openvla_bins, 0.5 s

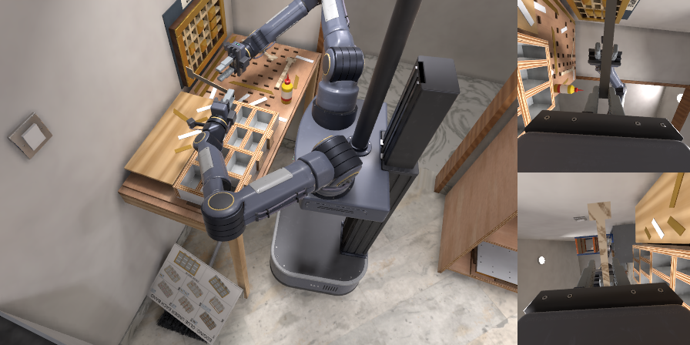R -135 -350 1218, -58 68 -45, 1 56 83, 31. L -94 -258 1154, 27 -80 54, -1 -56 -83, 17. Base. Camera 1879, -2 -56 -83

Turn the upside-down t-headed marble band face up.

108 152 113 128 128 128 72 128 128 128 128 128 128 0 128 128 128
